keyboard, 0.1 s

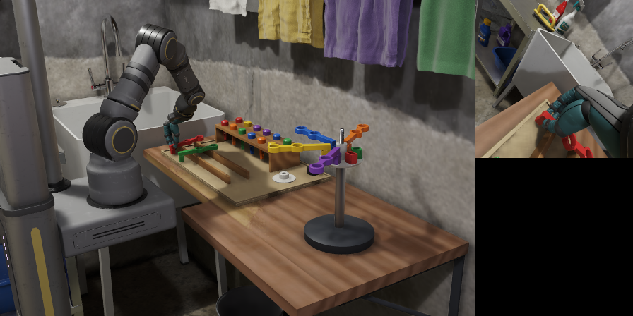R -230 586 1753, 0 100 0, -65 0 76, 8, tips 13 29 104, 18 48 105, 3 50 105. Base. Camera 632, -1 34 94, 100 3 0

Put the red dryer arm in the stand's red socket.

> r7 x8 middle 0 -1 -1
